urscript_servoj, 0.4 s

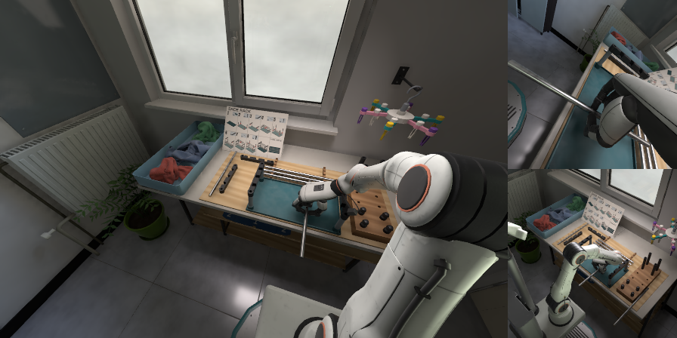R joints 7 18 117 27 68 -142, 510 77 49, 0 0 -100, 5 100 0, 0, tips 24 51 154, 26 82 156, 9 64 89, -14 60 79, -31 59 72. Torso joints 458. Base. Camera 22 181 731, 70 21 -68, 29 -96 0
servoj([0.1239, 0.3201, 2.0338, 0.4638, 1.1872, -2.4813])
rq_move(255)
set_thumb([0.024, 0.051, 0.154])
set_index([0.026, 0.082, 0.156])
set_middle([0.009, 0.064, 0.089])
set_ring([-0.014, 0.060, 0.079])
set_little([-0.031, 0.059, 0.072])
set_torso([0.458])
set_base([0.000, 0.000, 0.0000])

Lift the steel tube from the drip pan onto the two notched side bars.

servoj([0.1090, 0.1978, 2.0923, 0.5243, 1.0954, -2.2450])
set_thumb([0.026, 0.064, 0.148])
set_index([0.028, 0.070, 0.149])
set_base([0.000, 0.000, 0.0004])
